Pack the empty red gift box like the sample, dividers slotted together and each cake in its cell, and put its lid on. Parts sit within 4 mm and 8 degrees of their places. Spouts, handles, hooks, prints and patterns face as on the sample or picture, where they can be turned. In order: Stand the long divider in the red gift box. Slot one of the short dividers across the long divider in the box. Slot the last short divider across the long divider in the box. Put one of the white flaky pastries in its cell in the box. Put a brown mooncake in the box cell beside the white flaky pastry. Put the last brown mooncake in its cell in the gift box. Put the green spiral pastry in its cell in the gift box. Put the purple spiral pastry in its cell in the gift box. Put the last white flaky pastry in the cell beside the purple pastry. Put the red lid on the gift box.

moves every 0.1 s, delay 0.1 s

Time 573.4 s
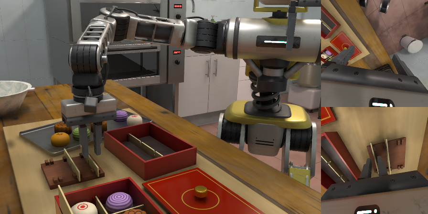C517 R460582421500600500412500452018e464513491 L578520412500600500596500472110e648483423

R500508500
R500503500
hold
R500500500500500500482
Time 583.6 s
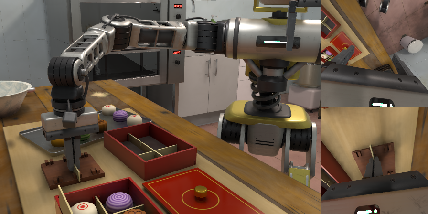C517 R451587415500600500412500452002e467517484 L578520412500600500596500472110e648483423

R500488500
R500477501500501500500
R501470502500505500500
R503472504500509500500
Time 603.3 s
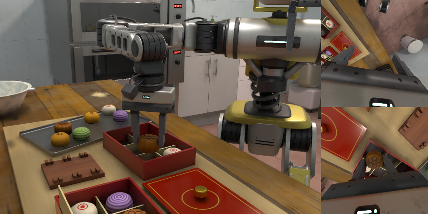C517 R493575424500600500402500520048e464519490 L578520412500600500596500472110e648483422

hold
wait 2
R501509501
R502518501501499500500
R501523501
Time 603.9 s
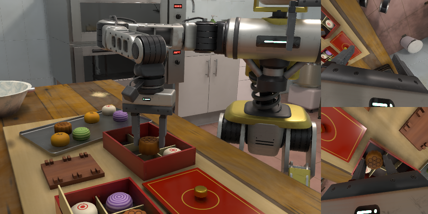C517 R493578424500600500402500520048e464519490 L578520412500600500596500472110e648483422

R500522500
R500517500e500502501
R500511500
R500505500
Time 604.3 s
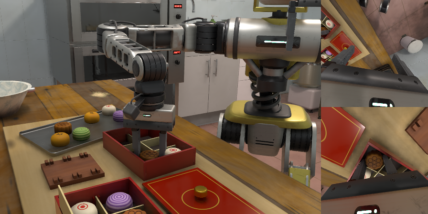C517 R493586424500600501402500519048e464522489 L578520412500600500596500472110e648483422

R500503500500500500503
hold
hold
hold
R500488500
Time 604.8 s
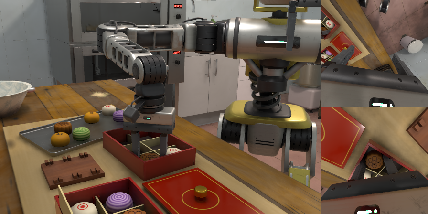C517 R493587424500600501402500519051e464522489 L578520412500600500596500472110e648483423

R499475501
R493466506
R484466513500500500507
R472477523
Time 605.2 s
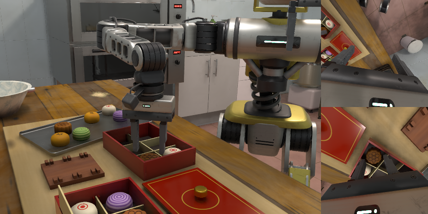C517 R493580425500600500402500519051e464520491 L578520412500600500596500472110e648483423

R463491530500501500500
R458499534
R457500535
R458500535
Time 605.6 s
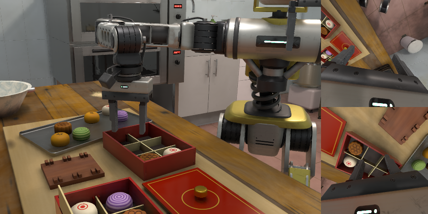C517 R478572437500600500402500520058e460519507 L578520412500600500596500472110e648483422

R458500535500501500500
R457500534
R457500535
R457500535
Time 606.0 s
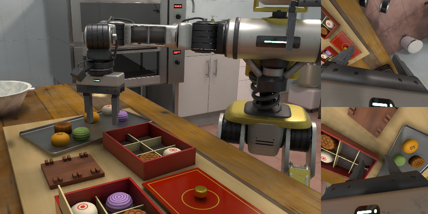C517 R460572452500600500402500521058e460521524 L578520412500600500596500472110e648483422

R457500535
R458501534500501500500
R458502534
R461507531
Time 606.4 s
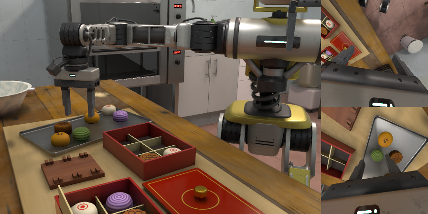C517 R441572466501600500402501522058e462523535 L578520412500600500596500472110e648483422

R467513527
R479517518
R490516508
R497510502
